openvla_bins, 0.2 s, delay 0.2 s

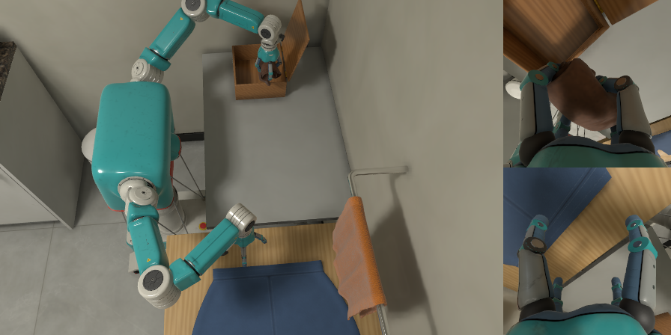R -29 254 1336, 1 49 87, -8 -87 49, 126, tips 0 -73 123, 72 0 123, 0 72 123, -72 0 123. L 67 -402 1627, 1 50 87, 99 -12 6, 32, tips 0 22 123, 45 0 123, 0 -23 124, -45 0 123. Camera 1429, -1 -50 -87

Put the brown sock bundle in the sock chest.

128 128 128 128 128 128 255 128 128 128 128 128 128 128 128 128 128 128 128 128 95 152 128 128 128 60 128 128 128 128 128 128 128 128 128 128 128 128
